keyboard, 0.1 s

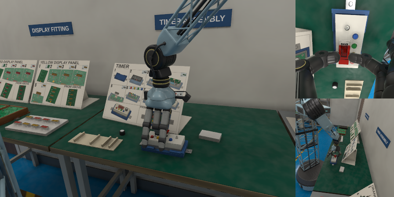R 36 368 665, 0 100 0, -37 0 -93, 16, tips 0 -22 158, 30 100 174, 0 17 160, -30 100 174. Base. Camera 1216, -2 34 94, 100 5 0

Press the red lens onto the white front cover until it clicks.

> x15
